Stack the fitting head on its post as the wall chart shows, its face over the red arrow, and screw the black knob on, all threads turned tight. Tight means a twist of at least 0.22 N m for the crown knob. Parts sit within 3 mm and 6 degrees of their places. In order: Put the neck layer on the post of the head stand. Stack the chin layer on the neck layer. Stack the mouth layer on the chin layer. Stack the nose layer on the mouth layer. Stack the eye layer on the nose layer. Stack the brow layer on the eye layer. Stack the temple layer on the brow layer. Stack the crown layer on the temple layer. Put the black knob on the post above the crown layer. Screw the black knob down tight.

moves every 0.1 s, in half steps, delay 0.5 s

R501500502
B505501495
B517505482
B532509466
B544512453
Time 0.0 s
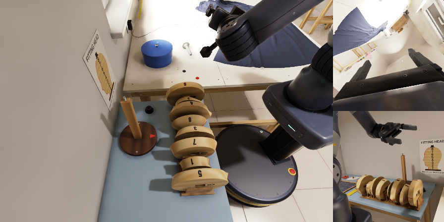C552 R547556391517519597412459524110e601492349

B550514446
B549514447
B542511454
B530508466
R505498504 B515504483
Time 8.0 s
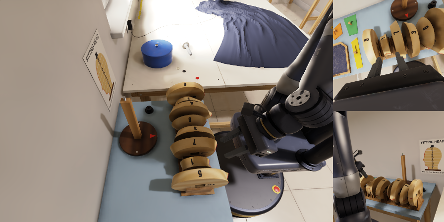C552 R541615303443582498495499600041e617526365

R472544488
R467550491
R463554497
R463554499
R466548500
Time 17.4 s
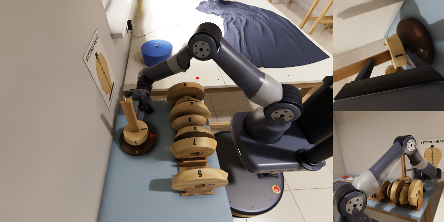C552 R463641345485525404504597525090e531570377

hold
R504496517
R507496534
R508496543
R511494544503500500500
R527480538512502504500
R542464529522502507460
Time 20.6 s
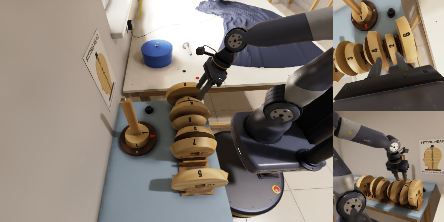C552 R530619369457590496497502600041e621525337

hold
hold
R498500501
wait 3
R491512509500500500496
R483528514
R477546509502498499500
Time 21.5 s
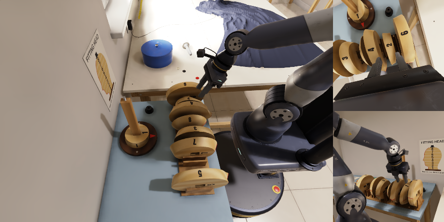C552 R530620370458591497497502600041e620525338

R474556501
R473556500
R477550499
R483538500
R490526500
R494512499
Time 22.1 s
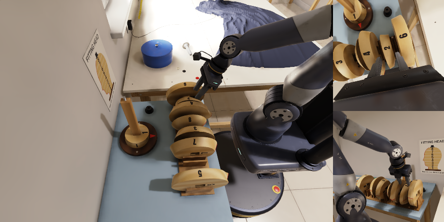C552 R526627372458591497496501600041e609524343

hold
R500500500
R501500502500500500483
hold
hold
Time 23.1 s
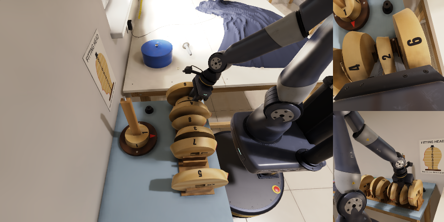C552 R521639371458591497496501600031e598524349

R500434503
R498416501501500502500
R498402501
R497396500498500501500
R487394495490500500500
R475400488482500498500
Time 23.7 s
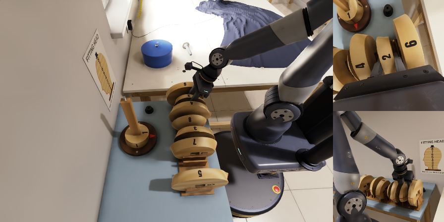C552 R521630371458591497495502600031e605523346

R462422481472498498500
R454446476464498498500
R451460476462498498500
R450464474462498498500
R453466475463498497500
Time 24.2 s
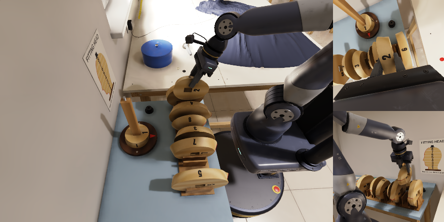C552 R518602370458590491496508600031e616524341

R454466476463498497500
R452466477462500498500
R451466476462500498500
R453470475462498498500
R453474475462498498500
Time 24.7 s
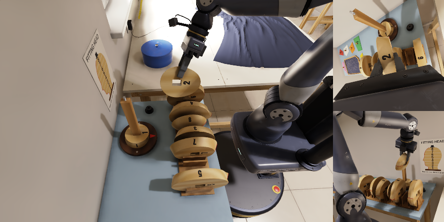C552 R505590363462583460495542591031e601523348

R453478479462498498500
R453482479462498498500
R452488477463500497500
R454490476463500497500
R453494479462498498500
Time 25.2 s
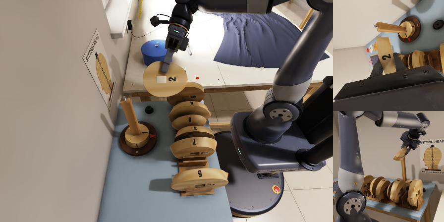C552 R492582356465565432495571570031e586526356

R453498482462498498500
R455500481462500498500
R455500481463500497500
R455500481464498498500
R460504484467498499500
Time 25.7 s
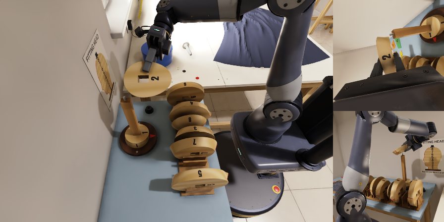C552 R479579350468538413497591541031e570532364

R472520488474500498500
R485532493484500499500
R496524498
R500508500
hold
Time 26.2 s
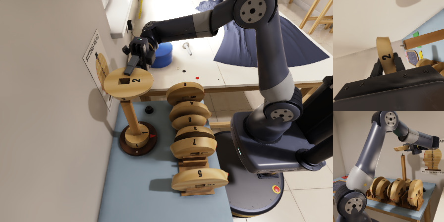C552 R466580345471507405499600507031e554542369

hold
hold
hold
R503498500
R504496499
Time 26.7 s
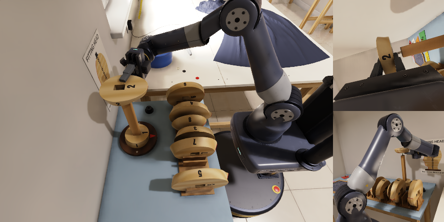C552 R464585344471500404500600501031e550545370

hold
R503498500
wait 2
R504514499500502500500
R507528500
R507530500
R504526499
R503524500
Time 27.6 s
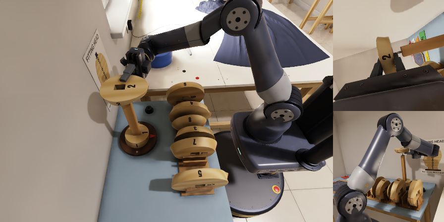C552 R464585344471501404500600501031e550545370

R502522499
R502524499
R501528502502500499540
R501524502500500500540
R503524500500500500540
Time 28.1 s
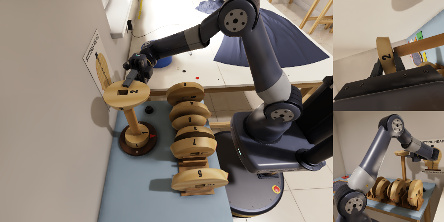C552 R465592344470501405500600501031e548547371

R503532500500498500538
R501546502500494500500
R500562503503490500500
R500572503506490498500
R501578502514494495500
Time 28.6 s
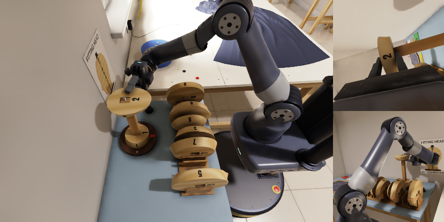C552 R465599344470501405500600501047e546550372

R503578500521498495500
R503576500525500494500
R503570500524500495500
R503554500518500497500
R501536502510500497500
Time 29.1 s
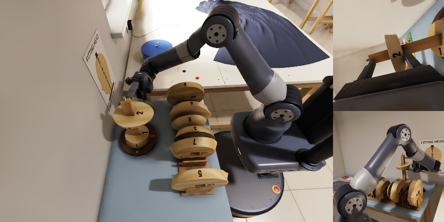C552 R465616345476504403501600504080e538559375

R501518502
R502506499
hold
hold
R505496518
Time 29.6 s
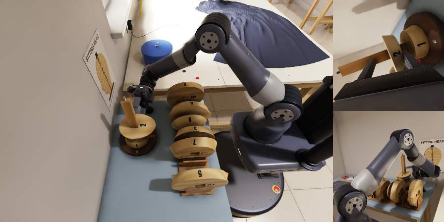C552 R465634345477524406505597523080e535563376

R510496535
R512498545
R514498541
R524490527510500503500
R535482507521502505460
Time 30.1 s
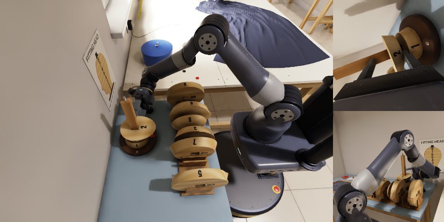C552 R465636345477525406505597524080e535563376

R544478486527504508500
R548476474533504509500
R547472467536502509500
R545472466537502508500
R542474470536504506500
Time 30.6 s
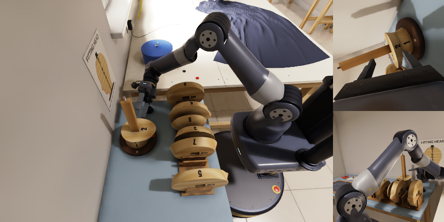C552 R469634355477529407504596529079e540558379

R542474470535504507500
R541476471536502509500
R542476473536502509500
R547476477536504509500
R551478479536504509500
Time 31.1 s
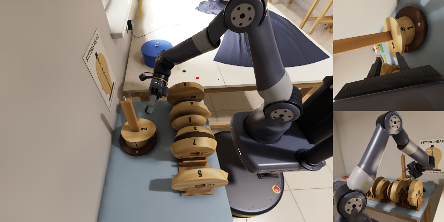C552 R481628347470555422499582558040e559538366

R555480478535502507500
R563482478535502507500
R572486481535504507500
R581490482535504507500
R589496481535502507500
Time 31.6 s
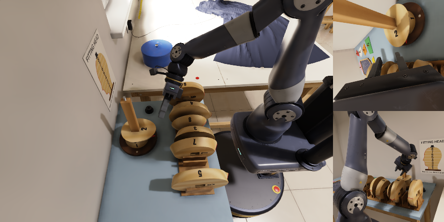C552 R493621340461575446495557582040e584526352

R594500480535502507500
R586506483529504506500
R570512488522502504500
R550520491517502503500
R533524494511502502500
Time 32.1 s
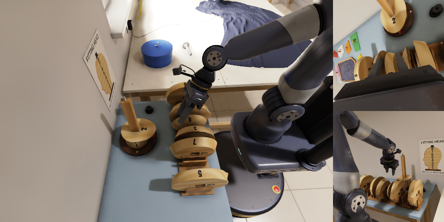C552 R512617334454585474495527596040e616524346

R517516496
hold
R498500501500500500500
R498500501
hold
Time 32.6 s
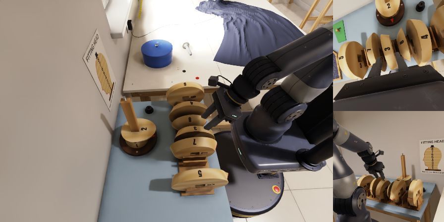C552 R532620329448586495496504600040e632528356

R498502501
R491512501
R482526503502500499500
R475538503
R471546501
R474544498
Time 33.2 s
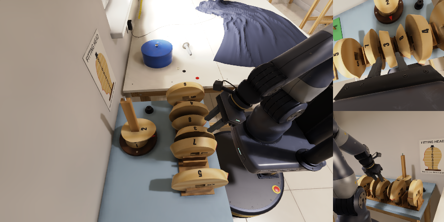C552 R533621329448585496497503600040e632528356

R479536498
R483526500
R487520499
hold
R498502501
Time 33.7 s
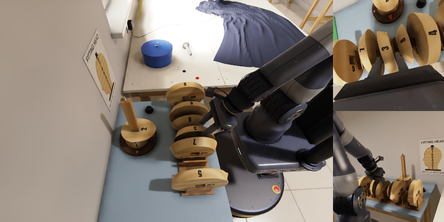C552 R527631329449586497497502600040e616524350

hold
R501500502500500500480
hold
hold
hold
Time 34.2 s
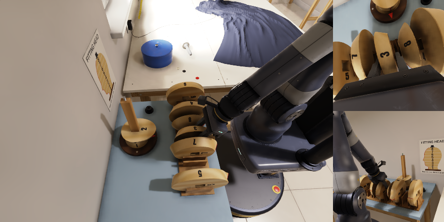C552 R523636328449586496497502600040e608523347

hold
hold
hold
hold
R497500502
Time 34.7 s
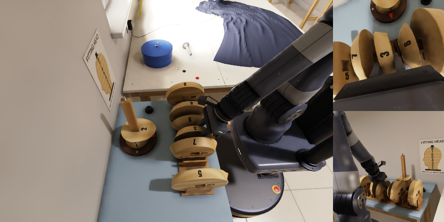C552 R524636328449586496496502600031e608523347

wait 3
R498482504
R497462502
R498438504
R500424503
R494408502496500501500
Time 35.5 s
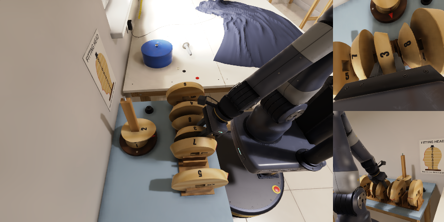C552 R523636328449586496496502600031e608523347

R487402502492500499500
R476410505482498498500
R463424507473498500500
R454442508467500499500
R453460509466500497500
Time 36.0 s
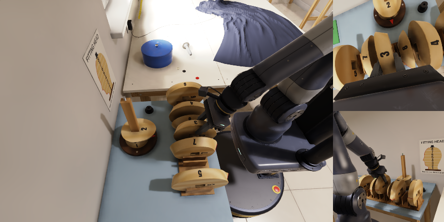C552 R523622329449586496497502600031e623526351

R453466509464498498500
R453466509464498498500
R451466510464498498500
R452466512464498498500
R454468511464498498500
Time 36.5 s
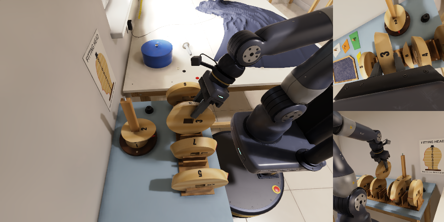C552 R515601330451584476496525597031e623525346

R454468511464500498500
R454470511463500497500
R454474511463498497500
R453478514464498498500
R455480512464498498500
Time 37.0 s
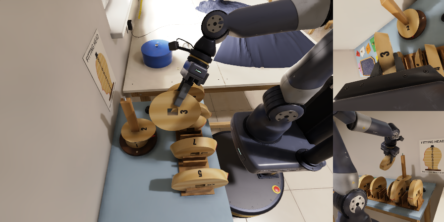C552 R502592333454572448495556583031e605523346

R455484512464498498500
R453486514465498495500
R454488515465498495500
R454490515464500498500
R454492515464500498500
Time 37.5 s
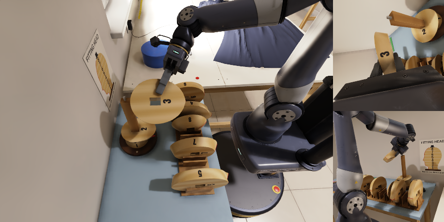C552 R489585337457552426495581559031e586525353

R454490515464498498500
R457492516466498497500
R462498515469500498500
R471514511477500499500
R486530505487500499500
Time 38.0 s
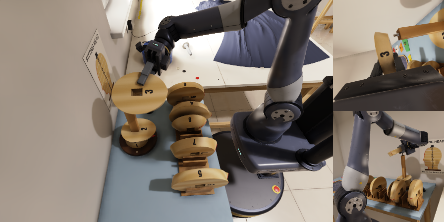C552 R476582340460525412497596529031e568532362

R497522502
R501506502497500500500
R503498500
hold
hold
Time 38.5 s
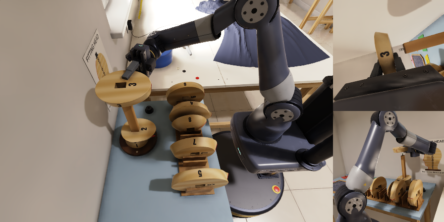C552 R465584344462502408499600503031e555541368

hold
R503498498
hold
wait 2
R504510499
R506524501
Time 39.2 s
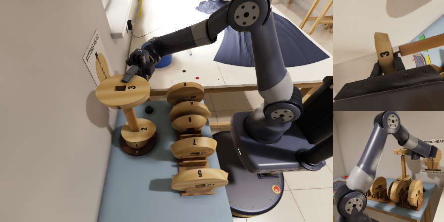C552 R465586344462501408500600501031e554542368

R504526502
R503522500
R503520500
R502520499
R502522499
R503524500500498500539
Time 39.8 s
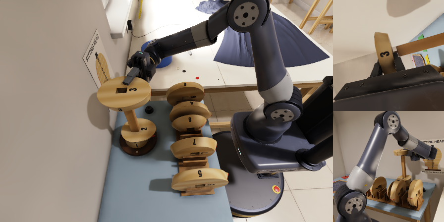C552 R466590344462501408500600501031e553543369

R503524500
R502526499502500499500
R502536499505500497500
R503548500509500496500
R501566502514500495500
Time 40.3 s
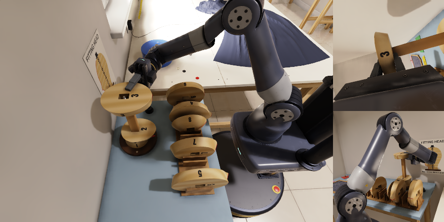C552 R466596344462501408500600501031e550545370

R503578500515500494500
R503582500517500493500
R503578500517500493500
R502560499514500495500
R502542499508500497500
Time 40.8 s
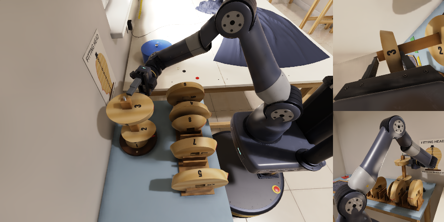C552 R466607344462507408502600506070e546549372

R502522499
hold
hold
hold
R508498514
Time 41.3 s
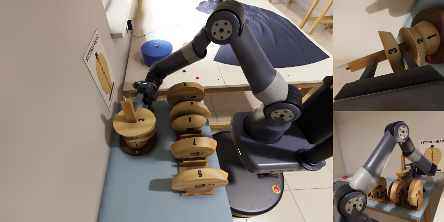C552 R466627344463521409507598519070e542554373

R515498531
R519496541
R519496541
R519496541503500500500
R517496534508500501500
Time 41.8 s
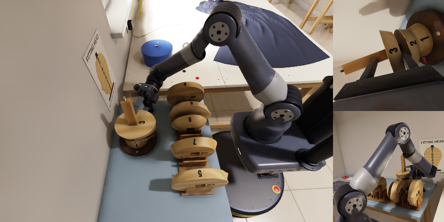C552 R466629344463521410508598520070e541555374

R517492520517500503500
R516490508525500504471
R518486502532500504500
R522484499535500505500
R527482500536500506500
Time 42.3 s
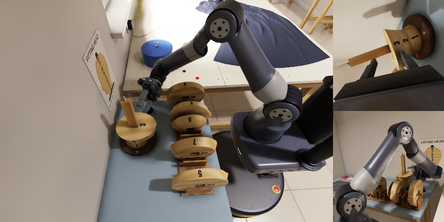C552 R471629355463523410508597522070e545554379

R534480500536500506500
R543480502535500505500
R551480503535500505500
R561480506536500506500
R568482506536500506500
